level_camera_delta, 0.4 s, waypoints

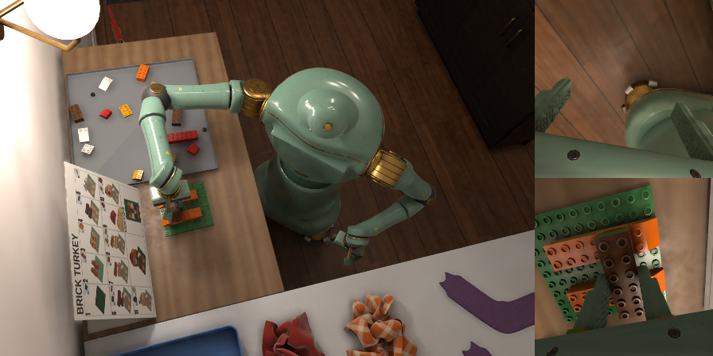R -166 1268 479, 0 100 0, -96 0 -28, 30. L 480 1628 444, 0 100 -1, -87 0 50, 110. Base. Camera 2122, 10 90 42, 99 -11 0

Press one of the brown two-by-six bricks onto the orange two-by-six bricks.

R500506500501500499490 L500500500 B500500500
